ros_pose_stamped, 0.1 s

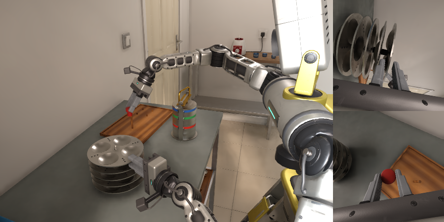R 605 -258 152, 47 31 -83, 55 -83 0, 31. L 502 71 128, 82 -58 0, 0 0 100, 17. Base. Camera 302 654 581, 15 -89 -43, -99 -15 -2
right_pose: {position: {x: 0.6054, y: -0.2583, z: 0.1522}, orientation: {x: -0.915, y: -0.275, z: -0.283, w: 0.084}}
right_gripper: {position: 0.0305}
left_pose: {position: {x: 0.5024, y: 0.0709, z: 0.1281}, orientation: {x: 0.627, y: 0.324, z: 0.325, w: 0.629}}
left_gripper: {position: 0.0173}
base: {forward: 0.0000, left: 0.0000, turn_left: 0.000}

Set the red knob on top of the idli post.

right_pose: {position: {x: 0.5990, y: -0.2099, z: 0.1602}, orientation: {x: -0.891, y: -0.346, z: -0.275, w: 0.106}}
right_gripper: {position: 0.0207}
base: {forward: -0.0002, left: 0.0000, turn_left: 0.000}
